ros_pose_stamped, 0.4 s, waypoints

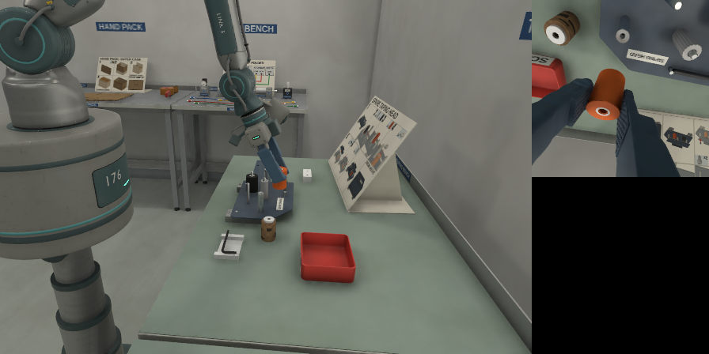R 549 133 988, 44 4 -90, 3 100 6, 34. Base. Camera 615 -716 1324, -12 92 -38, 99 13 1
pose: {position: {x: 0.5486, y: 0.1331, z: 0.9877}, orientation: {x: 0.022, y: 0.973, z: 0.024, w: 0.227}}
gripper: {position: 0.0338}
base: {forward: 0.0000, left: 0.0000, turn_left: 0.000}

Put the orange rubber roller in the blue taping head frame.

pose: {position: {x: 0.4565, y: 0.1784, z: 0.9866}, orientation: {x: -0.035, y: 0.971, z: 0.005, w: 0.235}}
gripper: {position: 0.0260}
base: {forward: 0.0000, left: -0.0001, turn_left: 0.000}
